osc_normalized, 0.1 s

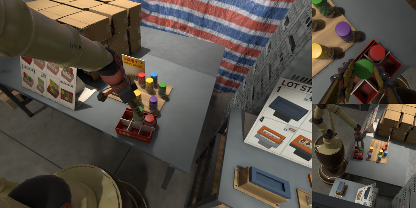R 440 44 129, 26 -15 -95, -48 -88 1, 42. Base. Camera 136 -225 632, 57 33 -76, 54 -84 4

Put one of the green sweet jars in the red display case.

[-0.002, 0.002, -0.056, 0.000, 0.000, 0.000, 0.50, 0.000, 0.000, 0.000]
